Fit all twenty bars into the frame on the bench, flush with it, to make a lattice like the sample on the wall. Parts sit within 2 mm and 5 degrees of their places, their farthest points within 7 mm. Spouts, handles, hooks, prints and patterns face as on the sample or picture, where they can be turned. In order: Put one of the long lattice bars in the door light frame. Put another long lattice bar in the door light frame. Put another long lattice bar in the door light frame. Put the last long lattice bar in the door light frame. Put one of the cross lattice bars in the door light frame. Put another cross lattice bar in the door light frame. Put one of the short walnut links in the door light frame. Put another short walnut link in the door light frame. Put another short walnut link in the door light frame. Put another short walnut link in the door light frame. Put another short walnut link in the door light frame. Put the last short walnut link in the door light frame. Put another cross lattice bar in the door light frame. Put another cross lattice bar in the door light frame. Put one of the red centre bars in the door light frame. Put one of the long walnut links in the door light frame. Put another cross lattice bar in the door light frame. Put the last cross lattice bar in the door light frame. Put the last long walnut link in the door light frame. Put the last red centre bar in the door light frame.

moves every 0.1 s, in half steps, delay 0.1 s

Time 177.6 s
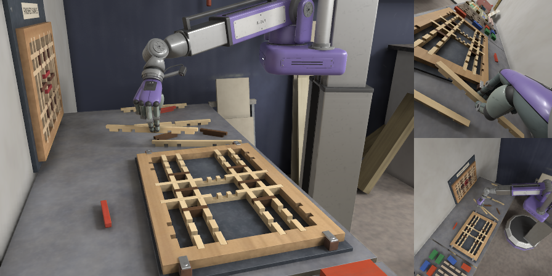C520 R466583499499600500495500400007t515536622i523559622m507558623r492528564l483531557e484527543

R594498433500470500500
R593500434500470500500
R596500431497470500500
R587504437499472499500
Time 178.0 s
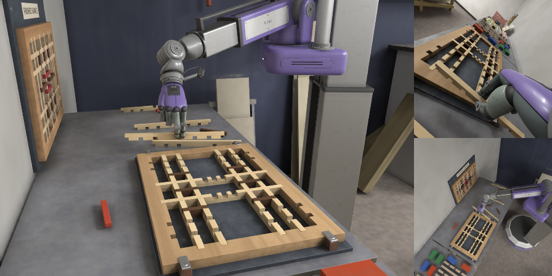C520 R482583487499600500512500401007t515536622i523559622m507557623r492528564l483531557e495528530

R575510444499474499500
R552518459499480499500
R527526479
R508526494499496499500
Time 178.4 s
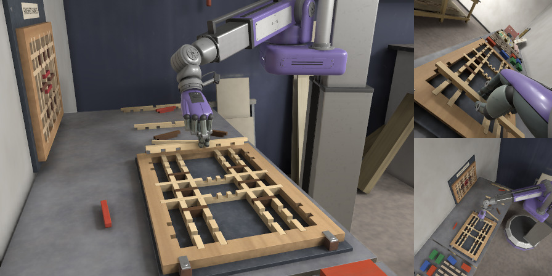C520 R500585474499600499532500405007t515536622i523559622m507557623r492528564l483531557e503530519

hold
R499502501
hold
hold
hold
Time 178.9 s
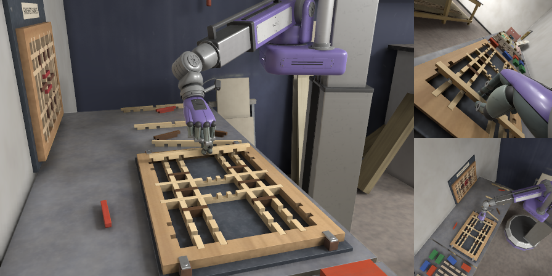C520 R501589473499600499534499406007t515536622i523559622m507557623r492528564l483531557e503533518

hold
hold
R499498501
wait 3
R501504501499502501500
R501508501499504501500
R501510501
